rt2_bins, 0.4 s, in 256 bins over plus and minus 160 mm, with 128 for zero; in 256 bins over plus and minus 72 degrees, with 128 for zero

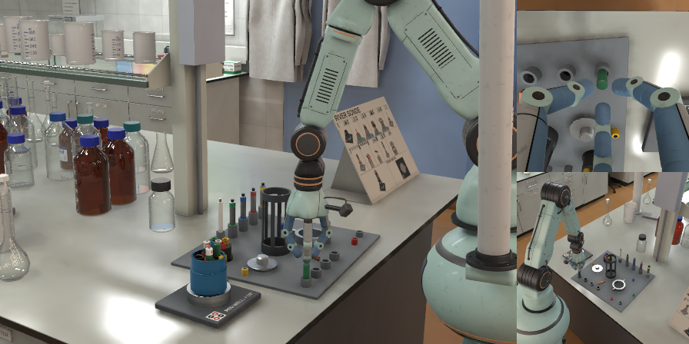R 331 124 885, -1 0 -100, 49 87 0, 23, tips 0 -20 147, 17 10 147, -17 10 147. Base. Camera -303 1311 1446, 52 -81 -27, -84 -54 1

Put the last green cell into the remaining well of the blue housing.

0 127 128 111 128 128 128 212 128 128 128 128 128 128 128 128 128 128 128 128
